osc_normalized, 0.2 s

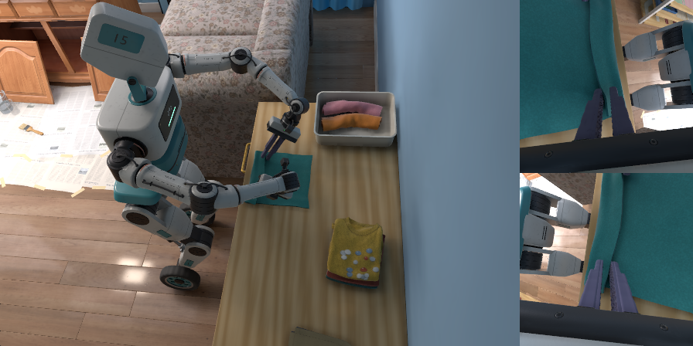R 454 -108 36, -53 34 -78, 83 0 -56, 13. L 453 72 35, -54 -34 -77, -82 1 57, 13. Base. Camera 760 -1084 1493, -17 58 -79, 98 14 -11

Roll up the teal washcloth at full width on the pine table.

[-0.014, 0.003, 0.044, -0.018, -0.100, 0.008, 0.49, -0.012, 0.003, 0.043, 0.021, -0.097, -0.005, 0.49, 0.000, 0.000, 0.000]
